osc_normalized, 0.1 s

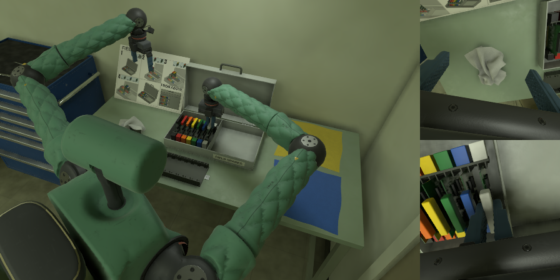R 695 283 954, 0 0 -100, 40 -91 0, 11. L 605 650 1160, 0 0 -100, 0 -100 0, 110. Base. Camera -92 -423 1835, 55 49 -68, 69 -72 3

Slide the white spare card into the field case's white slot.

[-0.001, -0.003, -0.013, 0.000, 0.000, 0.000, 1.00, 0.000, 0.000, 0.000, 0.000, 0.000, 0.000, -1.00, 0.000, 0.000, 0.000]
